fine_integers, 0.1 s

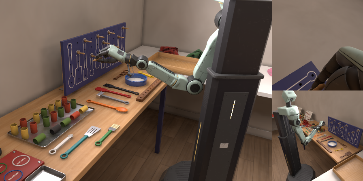R 199 695 268, 41 82 -39, -23 51 83, 0, tips 20 45 148, 23 67 150, 8 54 76, -14 52 67. Base. Camera -1281 648 744, 90 -11 -42, -10 -99 5
19911,69541,26757,206,22822,13585,0,1954,4473,14806,2263,6689,15043,813,5416,7611,-1351,5166,6750,0,0,0

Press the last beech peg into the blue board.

19814,74177,29818,-203,20565,15121,0,2125,5644,14431,2473,5173,14469,809,5330,7670,-1346,5082,6805,9,-1,2
